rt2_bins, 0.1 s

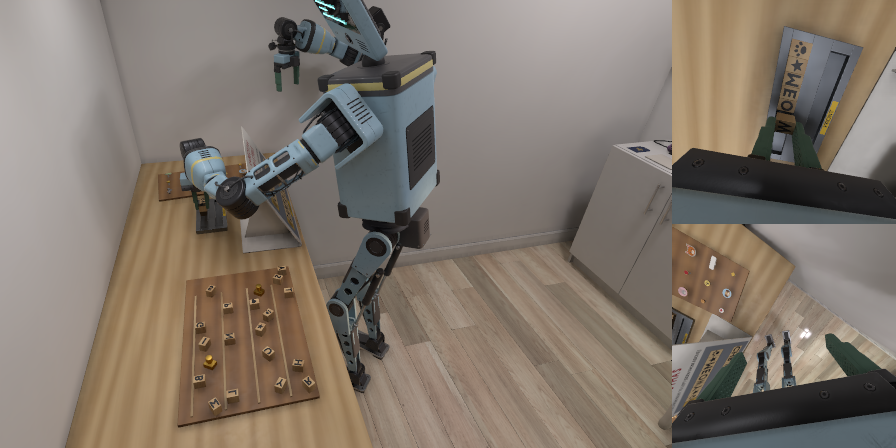R 480 -185 357, 0 0 -100, 0 -100 0, 110. L 500 339 58, 0 2 -100, -73 -69 -1, 24. Base. Camera -521 1237 849, 39 -73 -56, -87 -49 2

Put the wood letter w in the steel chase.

0 128 128 128 128 128 128 0 128 127 126 128 128 128 213 128 128 128
